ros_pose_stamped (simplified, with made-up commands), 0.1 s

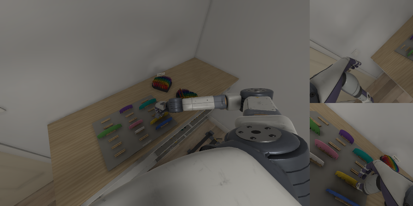R 462 -243 82, 0 -1 -100, 99 15 0, 16, tips 15 35 125, 21 66 126, 4 66 125, -10 41 67, -21 38 63. L 357 513 489, 0 0 -100, -100 0 0, 96, tips 15 12 123, 21 -106 124, 4 -106 125, -13 -107 122, -28 -104 102. Base. Head -26 50. Camera 118 -34 688, 57 -28 -77, -44 -90 0
right_pose: {position: {x: 0.4624, y: -0.2433, z: 0.0821}, orientation: {x: 0.653, y: 0.757, z: -0.003, w: 0.002}}
right_gripper: {position: 0.0159}
right_thumb: {thumb_x: 0.0152, thumb_y: 0.0352, thumb_z: 0.1246}
right_index: {index_x: 0.0211, index_y: 0.0661, index_z: 0.1255}
right_middle: {middle_x: 0.0038, middle_y: 0.0660, middle_z: 0.1250}
right_ring: {ring_x: -0.0101, ring_y: 0.0410, ring_z: 0.0671}
right_little: {little_x: -0.0209, little_y: 0.0379, little_z: 0.0625}
left_pose: {position: {x: 0.3571, y: 0.5129, z: 0.4892}, orientation: {x: 0.707, y: -0.707, z: 0.000, w: 0.000}}
left_gripper: {position: 0.0960}
left_thumb: {thumb_x: 0.0150, thumb_y: 0.0120, thumb_z: 0.1231}
left_index: {index_x: 0.0211, index_y: -0.1057, index_z: 0.1242}
left_middle: {middle_x: 0.0040, middle_y: -0.1062, middle_z: 0.1253}
left_ring: {ring_x: -0.0126, ring_y: -0.1069, ring_z: 0.1215}
left_little: {little_x: -0.0282, little_y: -0.1044, little_z: 0.1022}
base: {forward: 0.0000, left: 0.0000, turn_left: 0.000}
head: {pan: -0.460, tilt: 0.879}

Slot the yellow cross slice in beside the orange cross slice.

right_pose: {position: {x: 0.4632, y: -0.2435, z: 0.0691}, orientation: {x: 0.653, y: 0.758, z: 0.001, w: -0.004}}
right_gripper: {position: 0.0154}
right_index: {index_x: 0.0211, index_y: 0.0660, index_z: 0.1255}
right_middle: {middle_x: 0.0038, middle_y: 0.0653, middle_z: 0.1249}
right_ring: {ring_x: -0.0107, ring_y: 0.0403, ring_z: 0.0667}
right_little: {little_x: -0.0213, little_y: 0.0377, little_z: 0.0628}
left_pose: {position: {x: 0.3573, y: 0.5129, z: 0.4890}, orientation: {x: 0.707, y: -0.707, z: 0.000, w: 0.000}}
head: {pan: -0.459, tilt: 0.879}
